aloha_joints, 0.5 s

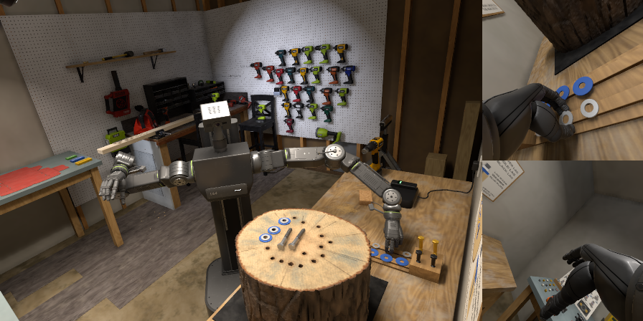R joints 148 103 -102 135 -110 66 -144, 420 -369 1100, 64 0 -77, 77 0 64, 81, tips 13 -10 103, 18 89 104, 3 90 105, -11 90 102, -24 88 86. L joints -67 100 32 57 156 -48 -79, 439 620 723, 0 0 -100, -92 39 0, 23, tips 13 -20 104, 20 -55 105, 5 -56 106, -8 -34 52, -18 -33 47. Torso joints 559. Base. Camera 1349 65 1566, -92 2 -38, 7 99 -12
[-1.175, 1.737, 0.559, 0.999, 2.722, -0.830, -1.377, 0.28, 0.013, -0.020, 0.104, 0.020, -0.055, 0.105, 0.005, -0.056, 0.106, -0.008, -0.034, 0.052, -0.018, -0.033, 0.047, 2.581, 1.792, -1.787, 2.360, -1.923, 1.144, -2.505, 1.00, 0.013, -0.010, 0.103, 0.018, 0.089, 0.104, 0.003, 0.090, 0.105, -0.011, 0.090, 0.102, -0.024, 0.088, 0.086, 0.559, 0.000, 0.000, 0.000]

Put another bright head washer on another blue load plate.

[-0.981, 1.663, 0.524, 1.118, 2.484, -0.836, -1.205, 0.10, 0.013, -0.026, 0.103, 0.020, -0.052, 0.104, 0.005, -0.051, 0.104, -0.008, -0.035, 0.050, -0.018, -0.034, 0.046, 2.581, 1.792, -1.787, 2.360, -1.923, 1.144, -2.506, 1.00, 0.013, -0.010, 0.103, 0.018, 0.089, 0.104, 0.003, 0.090, 0.105, -0.011, 0.090, 0.102, -0.024, 0.088, 0.086, 0.559, 0.000, 0.000, 0.000]
